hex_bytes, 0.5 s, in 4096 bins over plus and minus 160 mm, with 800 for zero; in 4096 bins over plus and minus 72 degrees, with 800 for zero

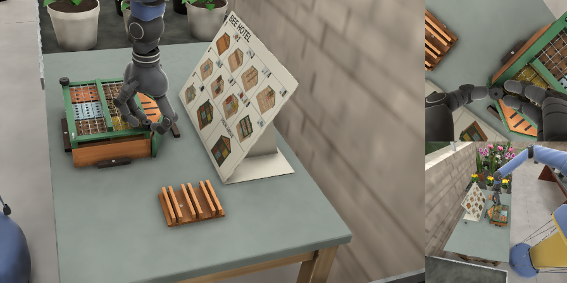R -115 663 935, -1 100 1, -86 -1 52, 27, tips 0 -26 158, 15 24 160, -15 24 160. Base. Camera 754, 4 60 80, 100 -7 0

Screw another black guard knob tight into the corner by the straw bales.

7FD7FE80781281F241D24800800800800800800800800800800800800
